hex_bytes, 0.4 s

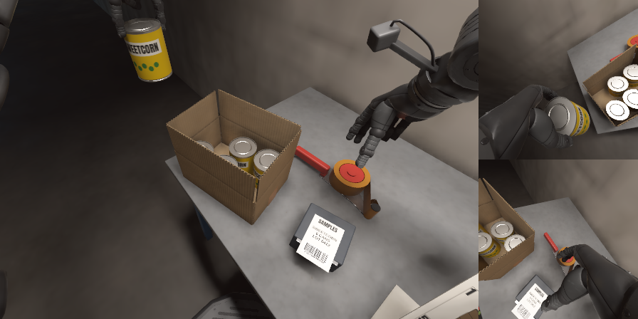R 228 306 284, -29 93 -23, 32 32 89, 92, tips 15 -7 125, 23 100 126, 6 100 126, -10 40 65, -21 39 60. L -216 179 526, -8 99 -11, -61 -14 -78, 79, tips 15 -2 125, 23 -95 126, 6 -96 126, -10 -43 56, -22 -42 51. Base. Head 5 47. Camera 597, 0 77 64, 100 1 0

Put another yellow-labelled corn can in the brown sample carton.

2497D96E986293CA610B08008008008008008008008008008008008008008008009F18017C37FD7D1907555800800800800800800800800800800800800800800800800800800800800
